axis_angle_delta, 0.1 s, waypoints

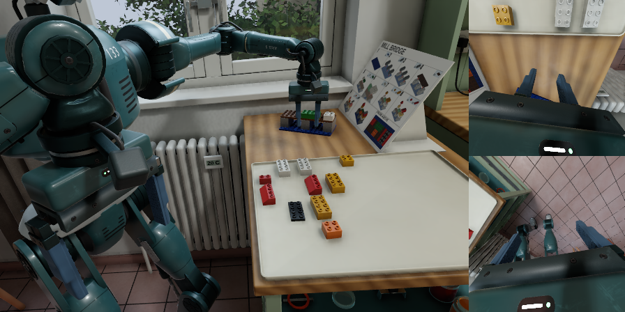R 376 -178 1075, 0 0 -100, 0 -100 0, 110. L 345 516 954, 0 0 -100, -94 -34 0, 41. Base. Camera 636 -314 1315, -50 73 -47, 84 53 -9

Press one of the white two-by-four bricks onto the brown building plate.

right position: 0.0 0.0 0.0
left position: 2.0 -6.8 -0.7; rotation: 0.01 -0.02 1.00 7.7
base: 0.0 0.0 0.0
